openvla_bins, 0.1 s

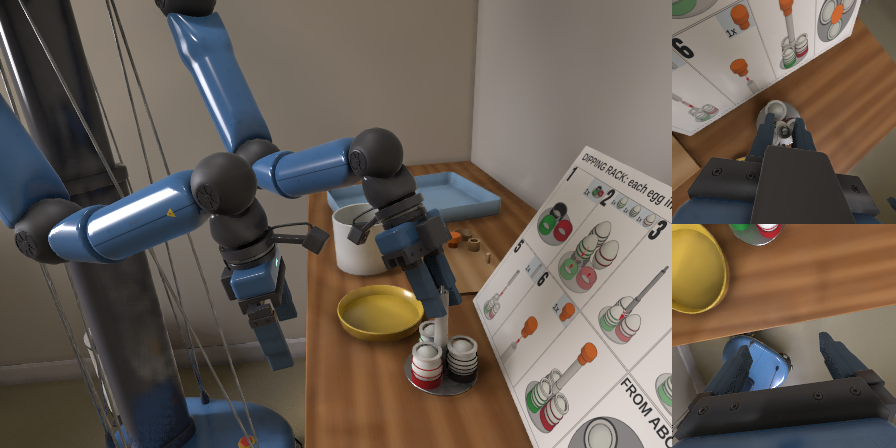R -72 150 601, 26 88 39, 4 40 -92, 94. L 147 108 603, 41 91 -1, -72 32 -61, 28. Base. Camera 463, -7 -92 -39

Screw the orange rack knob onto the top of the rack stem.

128 128 128 128 128 128 255 124 121 128 128 128 128 76 128 128 128
